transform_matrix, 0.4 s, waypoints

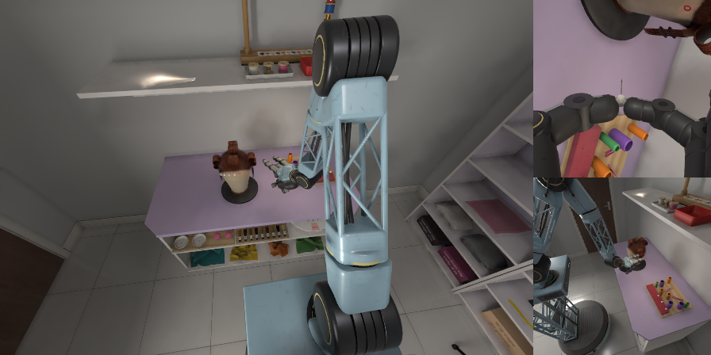R 681 34 176, 63 30 -71, 68 23 70, 4, tips 0 -15 158, 30 102 174, 0 12 160, -30 100 175. Base. Camera 18 191 939, 66 -10 -74, -15 -99 0
matrix: -0.375 0.678 0.632 0.681 0.925 0.231 0.300 0.034 0.058 0.697 -0.714 0.176; gripper: 0.004; thumb: 0.000 -0.015 0.158; index: 0.030 0.102 0.174; middle: 0.000 0.012 0.160; ring: -0.030 0.100 0.175
base: 0.000 0.000 0.000

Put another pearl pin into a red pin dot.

matrix: -0.008 0.628 0.778 0.648 0.944 -0.252 0.214 0.139 0.331 0.736 -0.590 0.227; gripper: 0.000; thumb: 0.000 -0.009 0.154; index: 0.030 0.108 0.170; middle: 0.000 0.002 0.155; ring: -0.030 0.099 0.175
